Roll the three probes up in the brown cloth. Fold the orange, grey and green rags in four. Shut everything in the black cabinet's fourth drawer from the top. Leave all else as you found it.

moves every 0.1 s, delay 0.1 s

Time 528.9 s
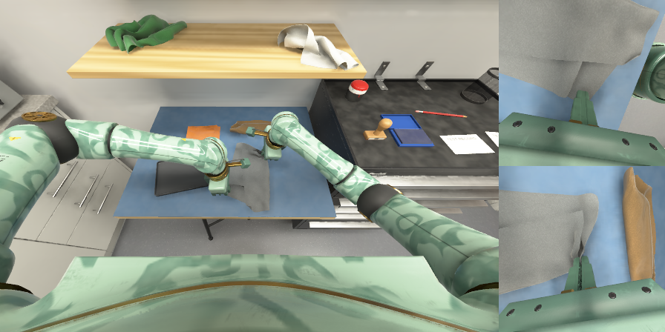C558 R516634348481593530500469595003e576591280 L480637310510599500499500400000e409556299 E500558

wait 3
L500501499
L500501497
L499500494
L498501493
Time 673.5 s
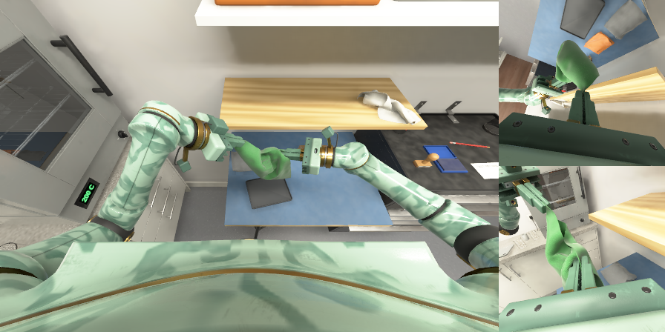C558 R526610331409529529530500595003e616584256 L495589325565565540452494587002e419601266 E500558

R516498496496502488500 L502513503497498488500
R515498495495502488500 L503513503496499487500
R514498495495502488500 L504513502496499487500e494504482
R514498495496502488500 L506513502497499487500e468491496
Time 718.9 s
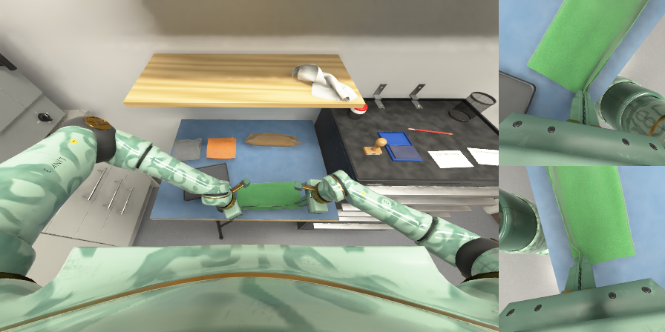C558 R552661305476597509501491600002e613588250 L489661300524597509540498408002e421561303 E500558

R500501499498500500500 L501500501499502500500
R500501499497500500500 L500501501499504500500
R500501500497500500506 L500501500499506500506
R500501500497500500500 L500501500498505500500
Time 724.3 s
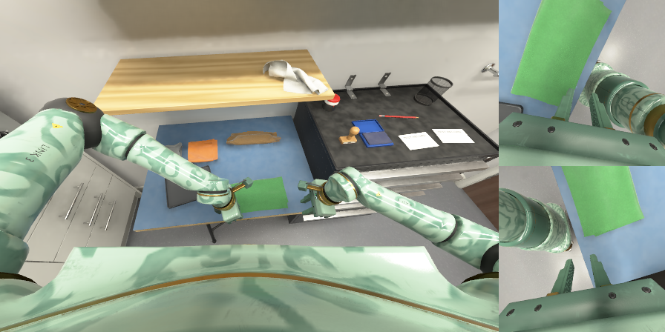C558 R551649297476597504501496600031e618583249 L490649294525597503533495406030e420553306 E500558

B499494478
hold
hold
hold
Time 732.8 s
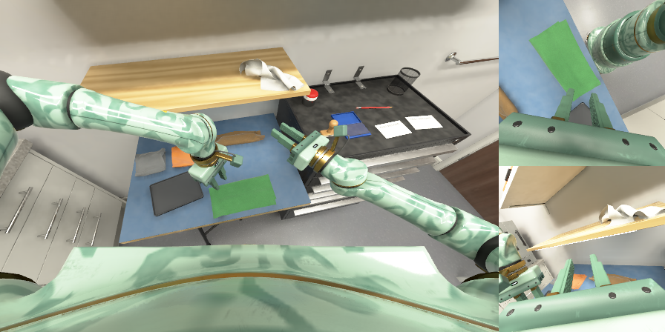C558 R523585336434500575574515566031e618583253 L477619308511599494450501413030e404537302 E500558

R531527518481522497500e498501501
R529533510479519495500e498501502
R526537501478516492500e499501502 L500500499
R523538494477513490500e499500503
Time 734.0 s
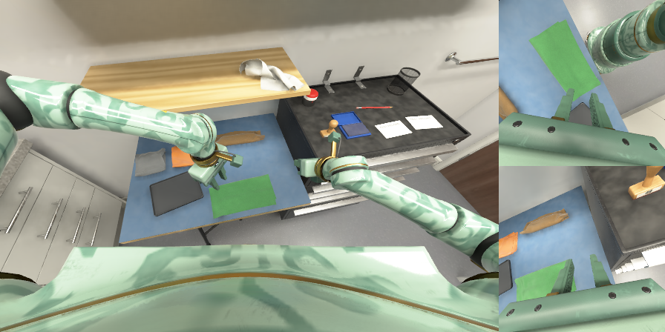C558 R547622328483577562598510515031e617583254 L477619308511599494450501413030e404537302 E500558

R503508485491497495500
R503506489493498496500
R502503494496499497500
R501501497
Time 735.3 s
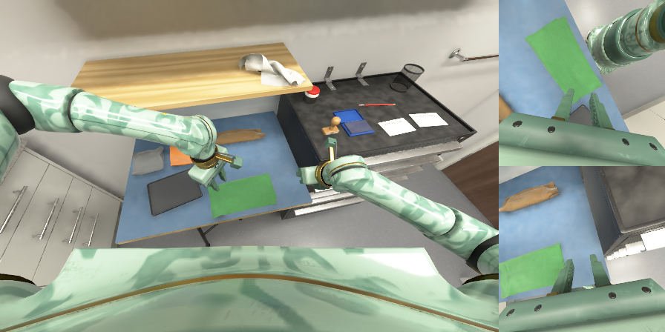C558 R549626321487585551598505517031e616585252 L477620307511599494450500413030e404539302 E500558

R500523500e498527498 L500524499e499526503
R500522499e498526498 L500522500e499526504
R500521500e499525499 L500520500e499524504
R500522500e498525499 L500521499e499524504
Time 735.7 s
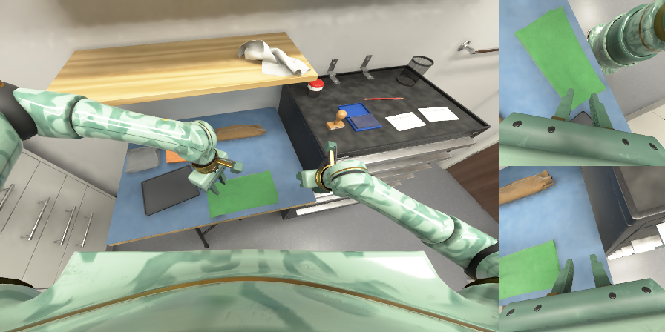C558 R549627318487585551598505517031e615587249 L477621304511599494450501413030e403541301 E500558

R500520500e498525499 L500520500e499523504
R500519499e498525498 L500520500e499523504
R499517499e498525499 L500517499e499522505
R500511500e498523500 L500511499e498517505
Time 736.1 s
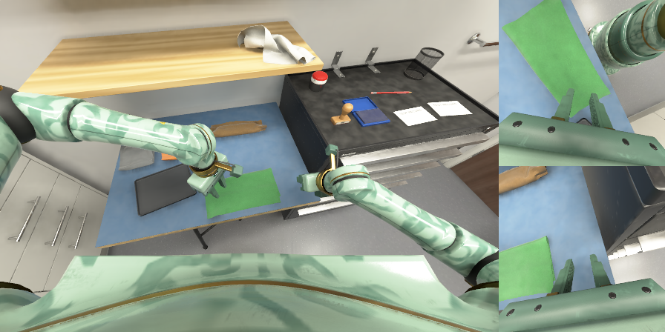C558 R549627315487585551598505517031e614589245 L477621301511599494450501413030e403542300 E500558

Re498514499
hold
hold
hold
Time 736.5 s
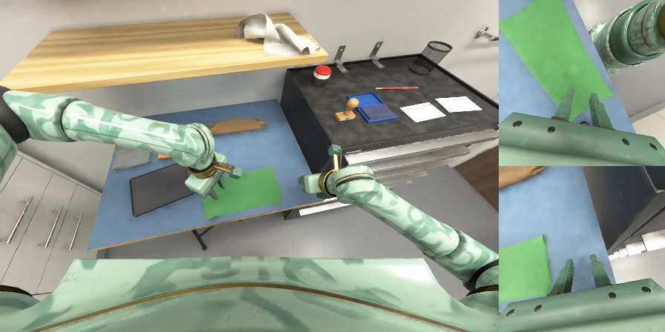C558 R549625314487585551598505517031e613590243 L477618300511599494450501413030e402541299 E500558

hold
R497500500497500499500 L501501502500502500500
R495500500495500498500 L503500503500504500500
R492500500492499497500 L505500506500506500500
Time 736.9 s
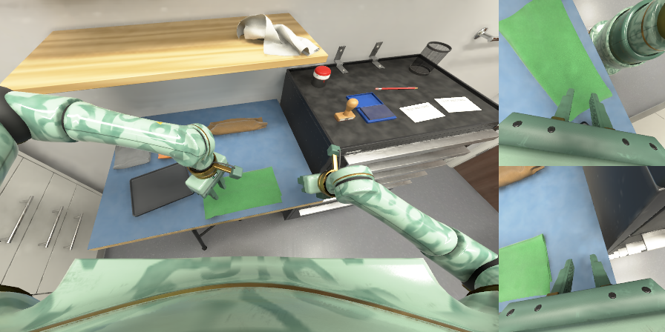C558 R548625314487586549598505517031e612590244 L477618300511599494449501414030e402542299 E500558

R490500499489499496500 L507500508500507500503
R489499498487499495500 L510501508499508499500
R489499497487498495503 L511501509499509499500
R490499497487498495500 L512501509500509500500
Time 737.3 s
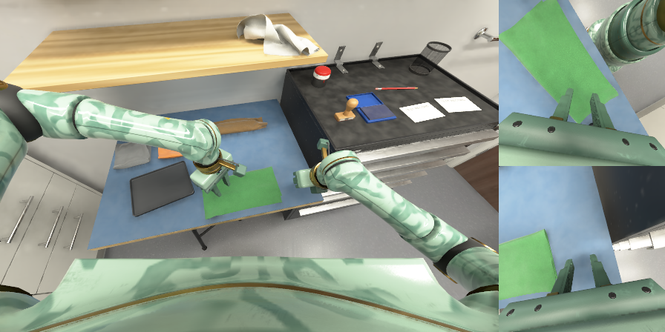C558 R544625313492593536598502518031e606593253 L480619303511599492441500419033e406542301 E500558

R490499497487499496500 L513501510500509500500
R490500496487499496500 L514501510500509499500
R490500495488498495500 L515501511500508499503
R490499495488498495500 L516501510500508499500
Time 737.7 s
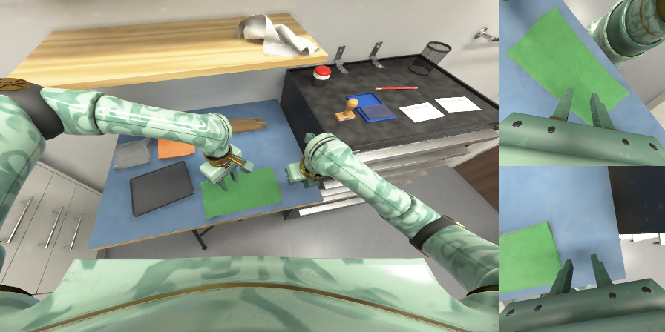C558 R540625312497598518598500520034e599592264 L485619307510599490431500428033e412543303 E500558

R490499495487499495503 L517502511500509500503
R490500495487499495500 L517502511500509500500
R491499495488499496500e492481527 L518502512500509499500
R491499495491499497500e494484521 L518502511499509499500
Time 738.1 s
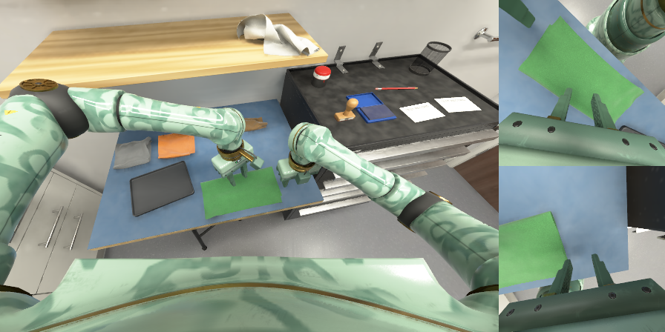C558 R536625310504600500597496522037e594587276 L492620312509599488422500438037e420545305 E500558

R491499495494500498503 L519503511499510500500
R489500496499500501500 L521504512499511500503
R489501497504501504500 L523504513500512500500
R489503495506501504500 L524506513500513499500
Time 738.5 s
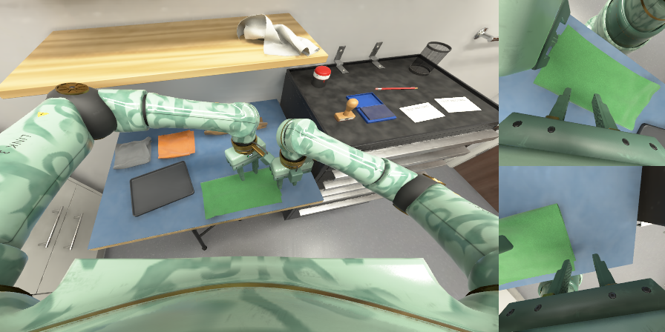C558 R531625308507599491597496523040e591583282 L501622317507599485413499450040e430548307 E500558

R489503495507501504503 L526507513499513499500
R489503495507501504500 L528508515499513500500
R490503495507501504500e496515485 L529509515500513500500
R492502495505501504500 L524508512500510500503
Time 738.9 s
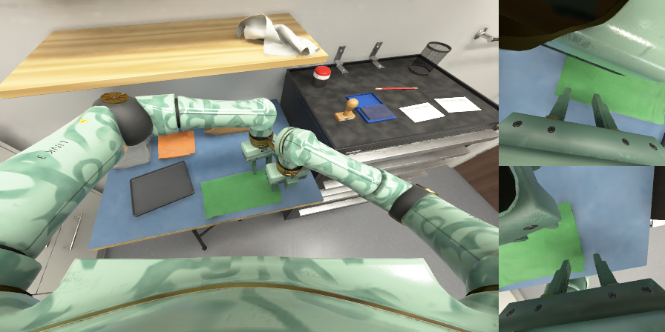C558 R527626307501600500598499521043e590588278 L512625323504598482405498468040e445552306 E500558

R494502496504501503500 L517506508500507500500
R497501498 L509503505501504500500
R499500499
hold
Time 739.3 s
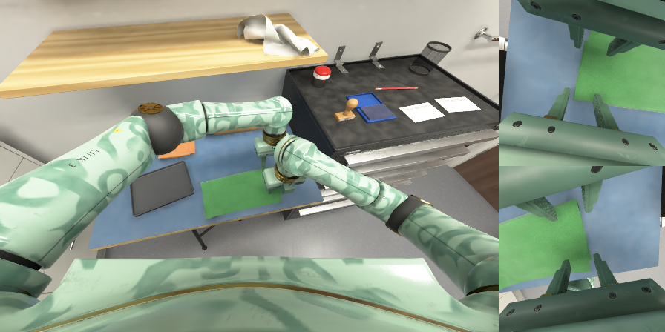C558 R524627305497600506598502520043e589592273 L519627327502598481402498479043e457555304 E500558

hold
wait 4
L500499500
L501499500
hold
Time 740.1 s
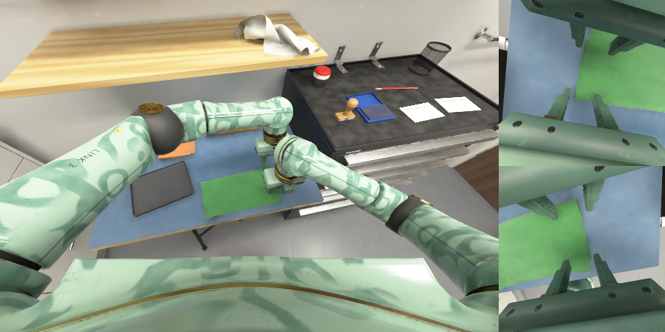C558 R524627305497600506598502520043e589592273 L519627327502598482402498479043e457555304 E500558

hold
hold
R500502499 L499502499
R500505498500500500503 L498505499499500501500
R500508498 L498508499
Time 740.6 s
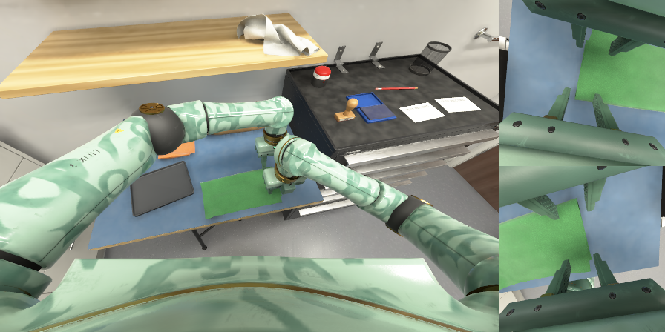C558 R524628305497600506598502520043e589592273 L520628327502598482402498479043e457555304 E500558

R500510498500499501500 L499510499
R500509499 L499508499500500501500
R500507499 L500505499
L500502500
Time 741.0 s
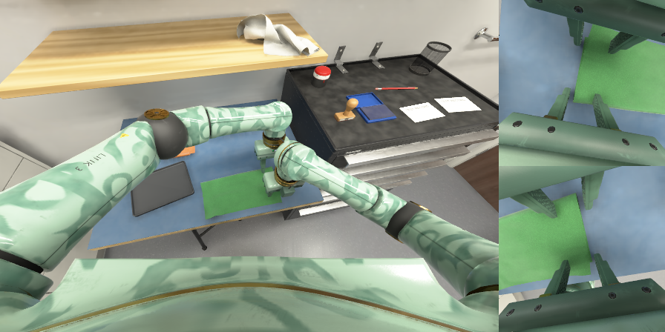C558 R524631304496600506598503521046e589594270 L519631327501598480402496479043e459557303 E500558

hold
hold
hold
hold
R500501500 L500501500
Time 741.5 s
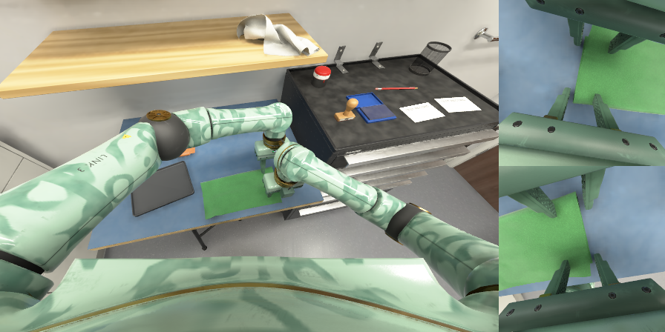C558 R524632304496600506598503521046e589595270 L519632327500598480402496479043e459558302 E500558

R500502500 L500502500
R500502499 L500502499
R500502499 L500502499
R500502499 L500502499
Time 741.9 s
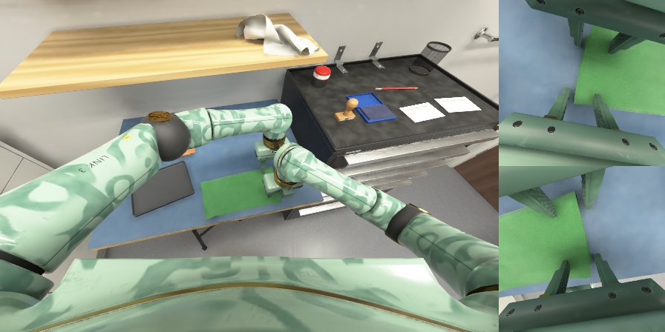C558 R524633304496600506598503521046e589595269 L519633327500598480402496479043e460558302 E500558

R500502500 L500502499
R500502500 L500502500
L500503500
R500502500
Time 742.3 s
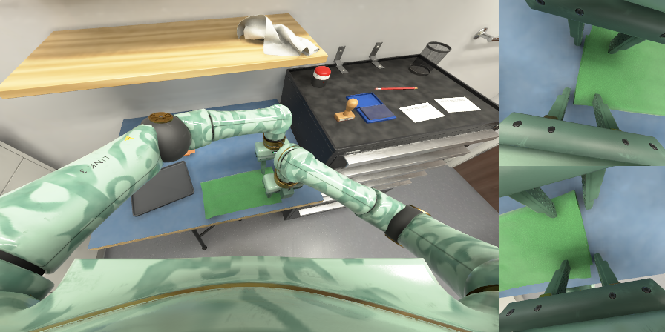C558 R524634305496600506598503521046e589595269 L519633328500598481402496479043e460559302 E500558

hold
L500502500
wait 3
L499502500
L498502499500500500494
L497502499
L497502499499500500492
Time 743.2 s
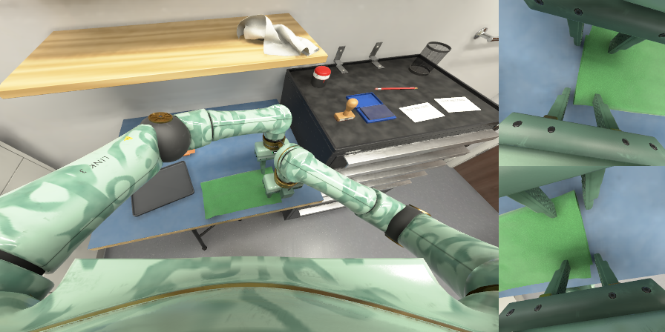C558 R524634305496600506598503521046e589595269 L519633327500598481402496480040e459559302 E500558

L497502499
L497502499500500500495
L496502499
L497502499500500500495
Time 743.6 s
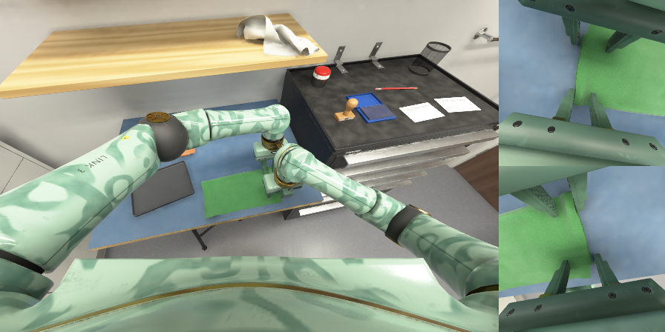C558 R524634305496600506598503521046e589595269 L517633327500598480402496480027e458559303 E500558

L496502499
L497502499499500501496
L496502499
L497502499500500500497
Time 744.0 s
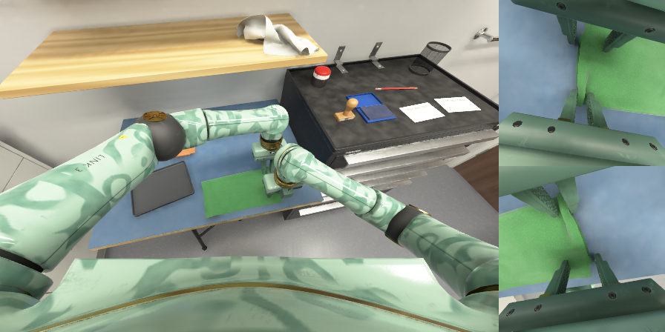C558 R524634305496600506598503521046e589595269 L516633327499598480402495480018e457558303 E500558

L497502499500500500500
L497502499500500500497
L497502499
L497502499500500500494
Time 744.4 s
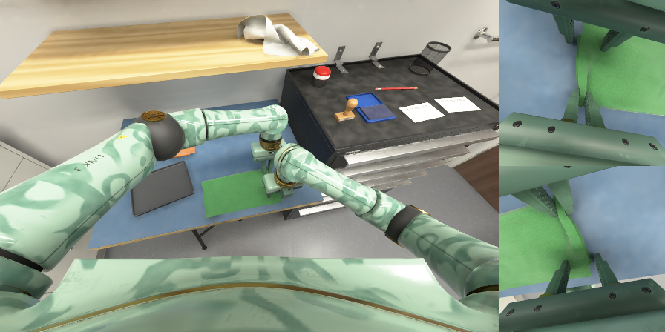C558 R524634305496600506598503521046e589595269 L515633327499598480402495480012e456558303 E500558

L496502499499500501494
L496502499499500500495
L497503499500500500495
L498502500500499500495
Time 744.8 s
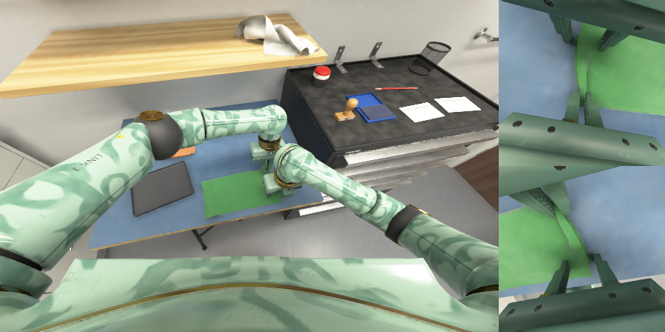C558 R524634305496600506598503521046e589595269 L515633326499598480402495480010e455558303 E500558

hold
hold
L498503500
hold
L498502500
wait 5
L499499499499500499500
L498497498497500498500
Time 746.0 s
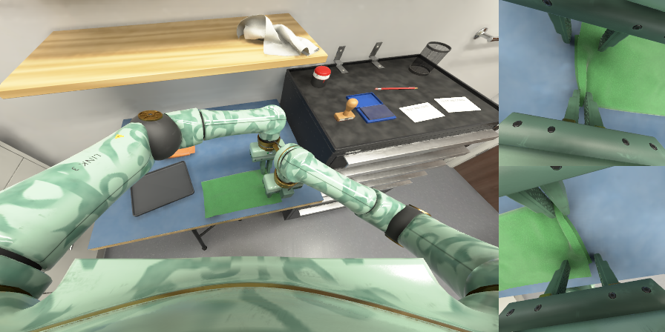C558 R524634305496600506598503521046e589595269 L515633327500598480402495479010e455559303 E500558

L499494497495500497500
L500491496493500496500
L500489496492500496500
L499490496492500497500
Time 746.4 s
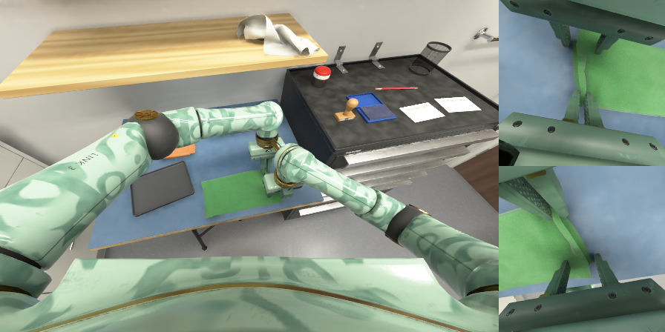C558 R524634304496600506598503521046e589595269 L514631325504596473402498480010e453559304 E500558

L500492496493500498500
L500494497495500499500
L500497498497500499500
hold
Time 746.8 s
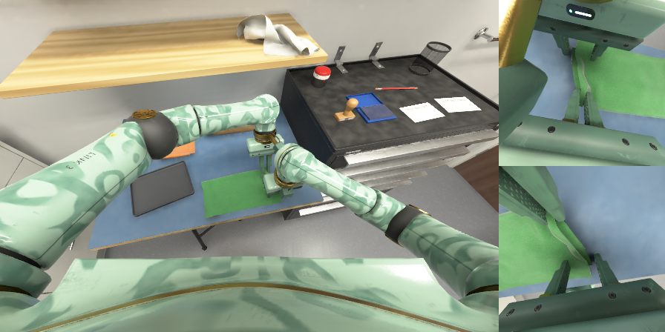C558 R524634304496600506598503521046e589595269 L514627324507593464402499480010e453558304 E500558

hold
hold
R499502500501501500494
R498501499
R497501499501501499491
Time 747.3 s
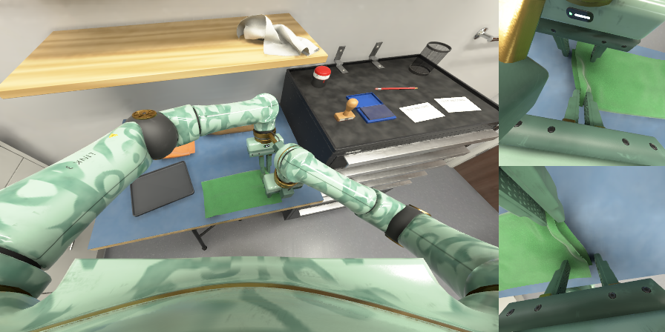C558 R524634304495600506598503521045e589595269 L514627324507593463402500480010e453558304 E500558

R497501499500500499500
R498501499500500500495
R497501499
R497501499500500500495
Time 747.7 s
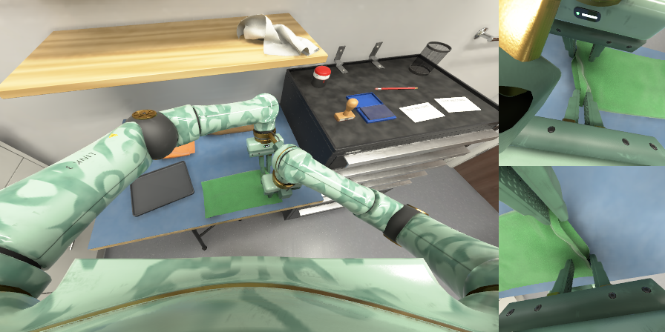C558 R523634304496600507598503520030e588595269 L514627324507593463402500480010e453558304 E500558

R496501499
R497501499500500500495
R497501499
R497501499500500500496
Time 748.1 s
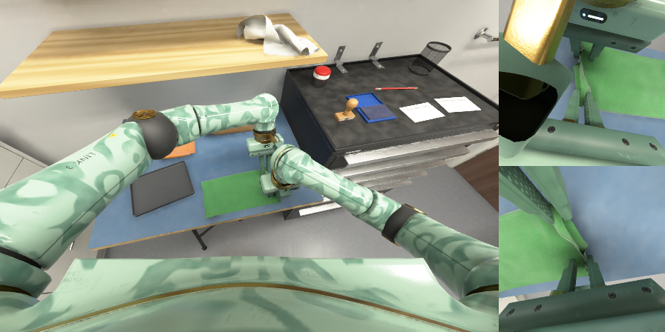C558 R522634304495600506598503520020e587596269 L514627324507593463402500480010e453558304 E500558

R497501499
R497501499500500500495
R497502499
R497501499500500500494
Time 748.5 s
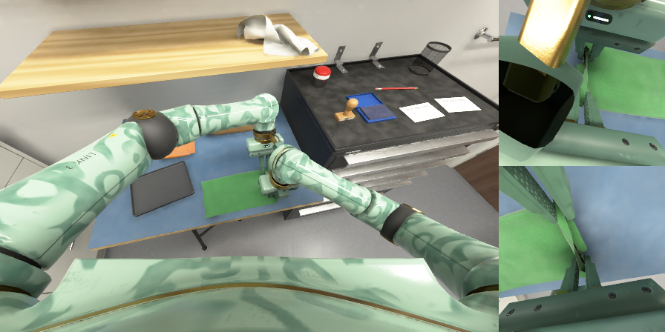C558 R521634304495600506598503520012e586596270 L514627324507593463402500480010e453558304 E500558

R496501499500500500494
R497502499
hold
R498501499
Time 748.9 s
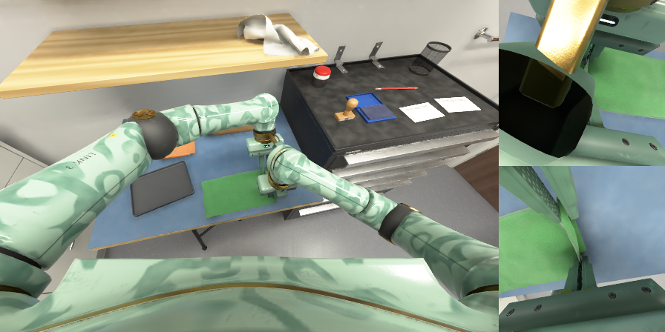C558 R520634304495600507598503520004e586596270 L514627324507593463402500480010e453558304 E500558

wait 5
R499502499
hold
hold
hold
R498499499 L499498500502500500500
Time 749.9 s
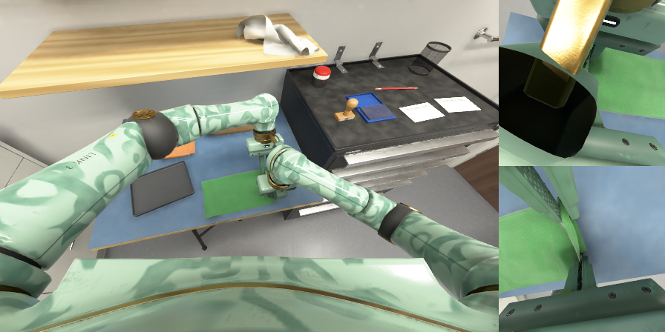C558 R520634304495600507598503520004e585596270 L514627324507593463402500480010e453558304 E500558

R498495498500500499500 L498497500503500500500
R496491498500500497500 L497495501504500499500
R496488499500499496500 L496494501505500498500
R495487498501499496500 L495494501505499498500
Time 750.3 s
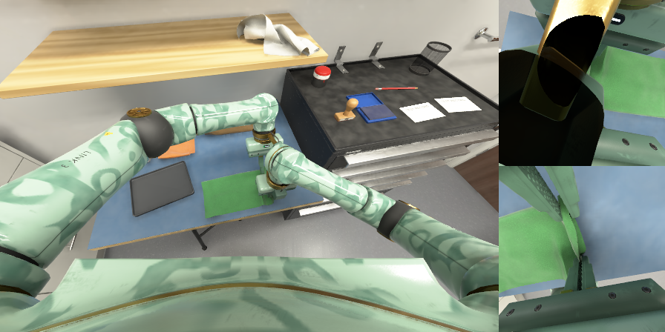C558 R519632303497600507598501520004e584595272 L514626324508594467402501480010e450558304 E500558

R494487498501500496500 L495494500505499498500
R492488497501500496500 L494494500505500498500
R492489497501500496500 L493494500505500497500
R491490497500500496500e491483521 L492494499504500497500
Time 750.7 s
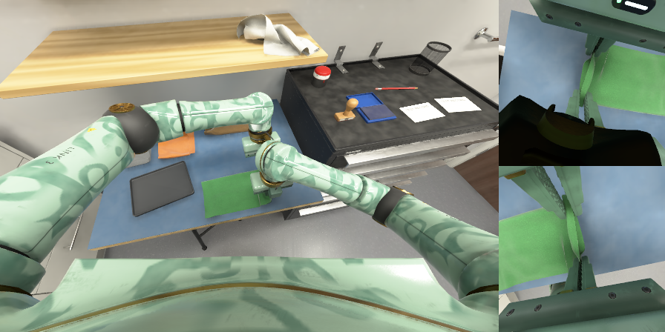C558 R516626303503600508598495521004e581590279 L511624324511596474402505480010e443556306 E500558

R491490497500500496500e491481522 L492494499504500498500
R491491497500500496500e490481520 L491494499504500498500
R491491497500500497500e489482519 L490494499503499497500
R489492496500500497500e488483517 L489493499503499497500
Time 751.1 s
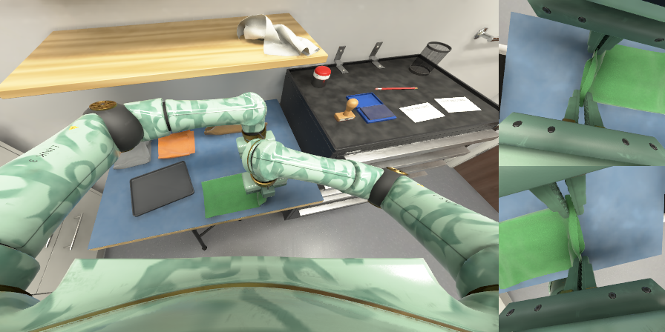C558 R512623302509599509597489520004e577583288 L508622323514597480403510480010e435555306 E500558

R489493496501500497500e487483516 L489494499503500498500
R491494496e489484513 L491494499502500498500
R494495497500500499500 L493496499502500499500
R497497498
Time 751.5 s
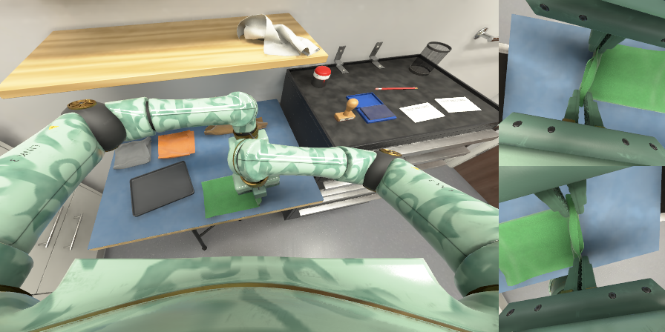C558 R508620301513599510597485520003e573576295 L504619323518597483403515480010e428554305 E500558

hold
hold
R497497499500500499500 L497498500500500499500
R494495498500500498500e491486509 L493496499499500498500
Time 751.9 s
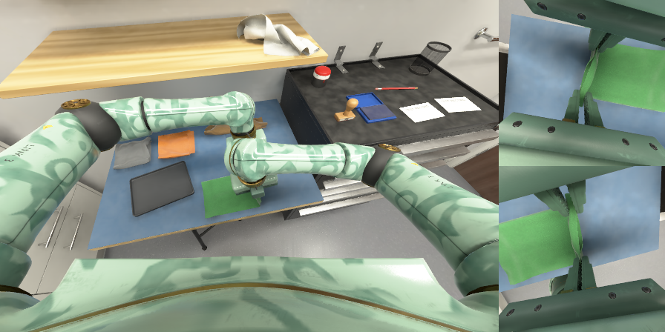C558 R507619300513599510597485520003e571575296 L503618323519597485403515480010e427554305 E500558

R490493498501500498500e486479513 L489494498499500497500
R488492498502500497500 L488494497499500497500
R486493497501500497500 L486495496499500497500
R486495496501500497500 L485496496499500497500
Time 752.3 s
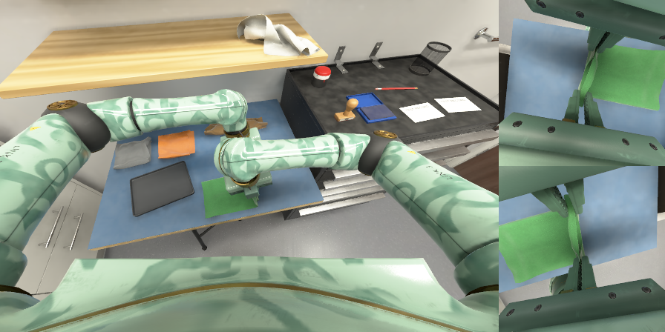C558 R504617300517598512596481520003e566568300 L499616322522596483404519480010e421554304 E500558

R485496496501500498500 L485498496499500497500
R485498496501500498500 L485499496
R484499496500500498500 L484499496500500498500
R484499495500499498500e480489503 L484499496
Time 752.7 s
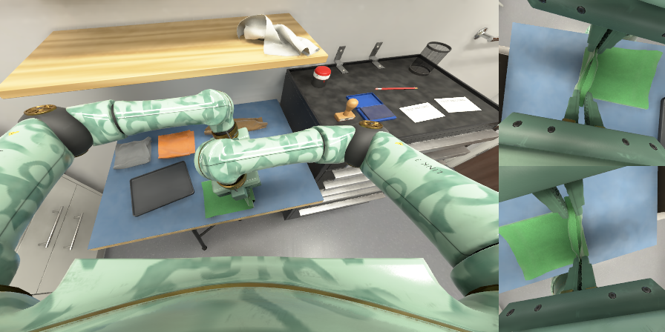C558 R497615299521597513595477519003e557564302 L493615320526595482405522480010e413554301 E500558

R485500495 L485501496500500498500e483498493
R486502496501500499500 L486503496
R486504496 L486505496501500498500
R486506496500500499500 L486506496
